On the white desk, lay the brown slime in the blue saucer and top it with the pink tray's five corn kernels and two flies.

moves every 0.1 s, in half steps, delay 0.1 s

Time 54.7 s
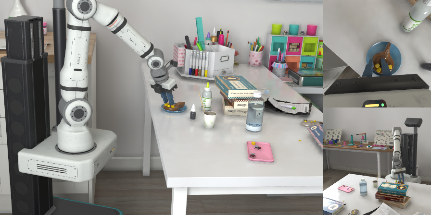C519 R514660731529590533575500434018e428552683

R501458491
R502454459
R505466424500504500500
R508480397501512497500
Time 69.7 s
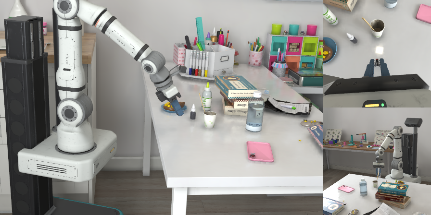C519 R521651673545588516538497408017e418552681

R479500615501454504500
R497502620501456504500
R510502619501458504500
R516504619501462504500
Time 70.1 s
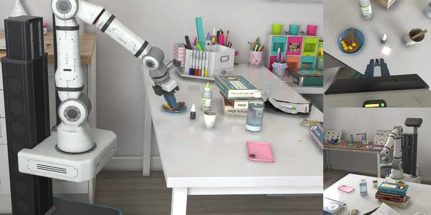C519 R517651696535589528565498424017e415552680

R517506615501466504500
R515510603501474502500
R513512586503482501500
R511512566503490501500
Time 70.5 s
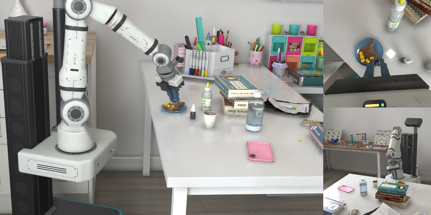C519 R520653718527590534580499440017e425552681

R510510547
R505506526
hold
hold
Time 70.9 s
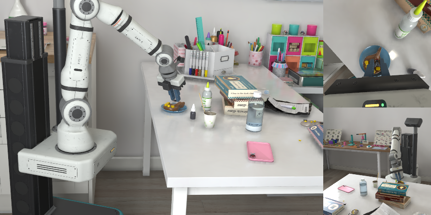C519 R522655727525590536581500442017e431552683

hold
R499510498500498500500
R499520498
R499524498
R498520501
